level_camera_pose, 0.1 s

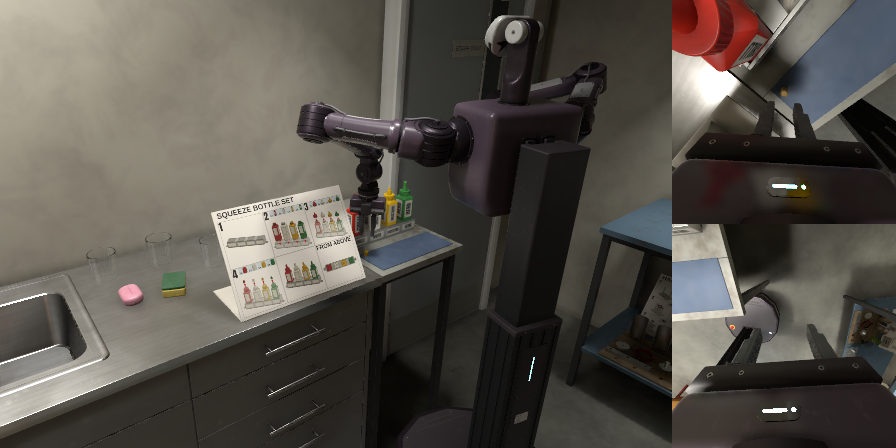R 549 543 1685, 0 100 0, 79 0 61, 64. L 111 658 1475, 0 100 0, 97 0 -23, 26. Base. Camera 751, 1 39 92, 100 -1 0
R637636671500600500579500561064 L528664619500600500597500477026 B500500500

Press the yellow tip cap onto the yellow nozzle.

L528667619500600500597500477026
